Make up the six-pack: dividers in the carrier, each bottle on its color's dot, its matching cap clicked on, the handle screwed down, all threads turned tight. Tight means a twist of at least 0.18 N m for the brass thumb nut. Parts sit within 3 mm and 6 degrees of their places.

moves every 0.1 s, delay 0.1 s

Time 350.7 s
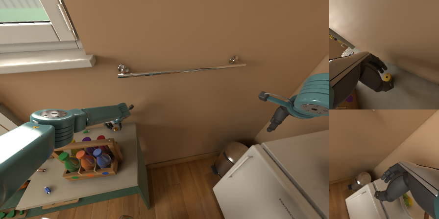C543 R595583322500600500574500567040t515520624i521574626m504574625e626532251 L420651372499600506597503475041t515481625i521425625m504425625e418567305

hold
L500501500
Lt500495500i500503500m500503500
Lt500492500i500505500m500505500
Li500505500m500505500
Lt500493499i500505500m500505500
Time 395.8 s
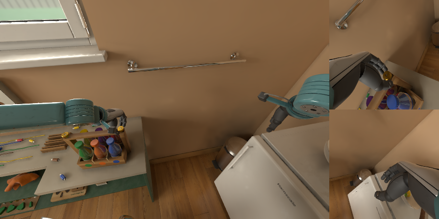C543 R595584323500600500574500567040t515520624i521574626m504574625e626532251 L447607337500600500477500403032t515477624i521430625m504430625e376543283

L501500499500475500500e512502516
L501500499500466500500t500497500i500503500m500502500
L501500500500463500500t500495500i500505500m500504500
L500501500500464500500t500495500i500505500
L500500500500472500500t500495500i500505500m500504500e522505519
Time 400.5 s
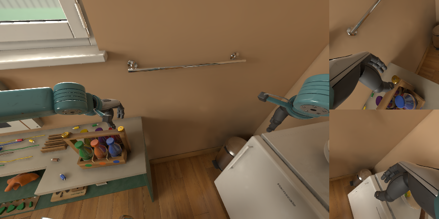C543 R595584323500600500574500567040t515520624i521574626m504574625e626532251 L447593337500600500479500402044t515483624i521424626m504424625e375538282

L501480500500496501500
L500489501
L500496501500499500500
hold
L500501500
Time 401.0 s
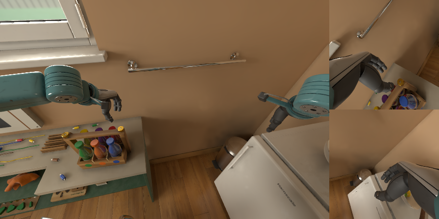C543 R595584323500600500574500567040t515520624i521574626m504574625e626532251 L447584337500600500485500401045t515483624i521423626m504423625e376535283

hold
hold
hold
hold
hold
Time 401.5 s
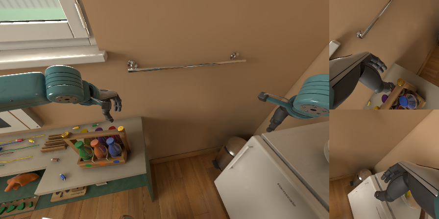C543 R595584323500600500574500567040t515520624i521574626m504574625e626532251 L447584337500600500486500401045t515483624i521423626m504423625e376535283

hold
hold
hold
hold
hold
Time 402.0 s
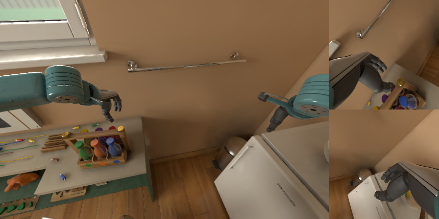C543 R595584323500600500574500567040t515520624i521574626m504574625e626532251 L447584337500600500486500401045t515483624i521423626m504423625e376535283

done
